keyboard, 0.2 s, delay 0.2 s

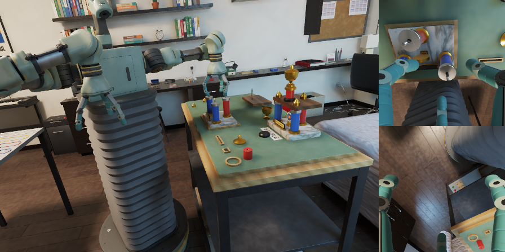R -312 230 712, 0 100 0, 82 0 57, 142, tips 0 -82 147, 71 41 147, -71 41 147. L 115 266 1091, 0 100 0, 56 0 -83, 84, tips 0 51 147, 43 -25 146, -43 -25 147. Base. Camera 463, -4 37 93, 99 10 0

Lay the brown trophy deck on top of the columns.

L> d32 f4 w30 e3 z58 thumb 0 2 0 index 3 -2 0 middle -3 -2 0
